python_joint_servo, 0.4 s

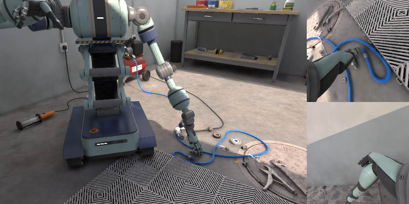R joints 81 49 -66 131 25 -99 131, 552 -207 796, 74 36 -57, 56 -80 22, 96, tips 15 -12 123, 21 106 124, 4 106 125, -13 107 122. L joints 4 23 -1 34 27 -35 27, 275 467 40, -30 -31 -90, -59 -68 43, 29, tips 56 -104 75, 27 -143 97, 4 -153 102, -18 -145 97. Torso joints 6. Camera 1337 -35 844, -89 23 -39, 24 97 3
right.servo_j([1.421, 0.860, -1.157, 2.294, 0.429, -1.734, 2.281])
right.gripper.move(0.096)
right.move_thumb(0.015, -0.012, 0.123)
right.move_index(0.021, 0.106, 0.124)
right.move_middle(0.004, 0.106, 0.125)
right.move_ring(-0.013, 0.107, 0.122)
left.servo_j([0.072, 0.406, -0.014, 0.600, 0.472, -0.618, 0.467])
left.gripper.move(0.029)
left.move_thumb(0.056, -0.104, 0.075)
left.move_index(0.027, -0.143, 0.097)
left.move_middle(0.004, -0.153, 0.102)
left.move_ring(-0.018, -0.145, 0.097)
torso.move(0.006)

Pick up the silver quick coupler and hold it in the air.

left.servo_j([0.039, 0.412, -0.010, 0.682, 0.499, -0.713, 0.467])
left.gripper.move(0.028)
left.move_thumb(0.056, -0.103, 0.075)
left.move_middle(0.004, -0.151, 0.104)
left.move_ring(-0.018, -0.144, 0.097)
